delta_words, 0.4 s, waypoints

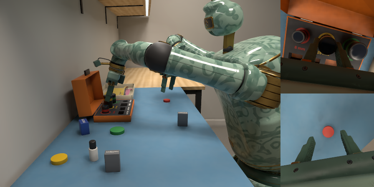R 130 237 1036, -16 98 14, 67 1 75, 60. L -146 235 884, -32 95 -1, 0 1 100, 37. Base. Camera 1087, -1 24 97, 100 3 0

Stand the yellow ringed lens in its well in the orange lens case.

R right 0 L right 1 down 6 close 15 B500500500
